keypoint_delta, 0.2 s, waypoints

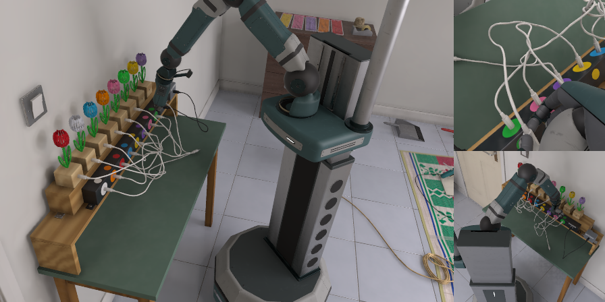R -215 796 1394, -20 69 70, -23 66 -72, 0, tips 18 35 106, 19 55 107, 7 45 62. Base. Camera 1040, 4 59 81, 100 -7 0

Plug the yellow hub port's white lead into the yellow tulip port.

R473500505496503495500497501t501508496i502490493m500500501 B500500500
